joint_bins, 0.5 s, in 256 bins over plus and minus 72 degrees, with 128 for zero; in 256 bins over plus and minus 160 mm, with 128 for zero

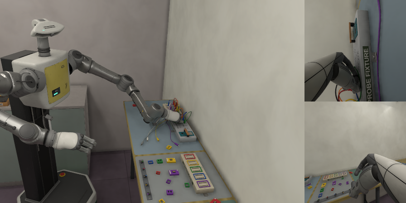R joints 26 114 -50 113 -118 -15 -99, 536 -420 281, 43 60 -67, 90 -22 38, 8, tips 17 33 122, 19 68 124, 7 46 80, -11 44 71. L joints 53 37 -74 69 -2 -71 46, 804 341 42, 19 78 -59, -98 17 -10, 0, tips 18 -40 121, 20 -60 123, 7 -49 68, -11 -47 60. Torso joints 747. Base. Camera 967 -1196 901, -21 88 -42, 97 25 5

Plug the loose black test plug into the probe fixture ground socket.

128 129 127 128 129 127 127 20 128 128 128 128 128 128 128 128 128 128 128 128 130 128 129 131 132 125 123 1 127 129 128 129 128 127 128 128 128 128 128 128 128 128 128 128
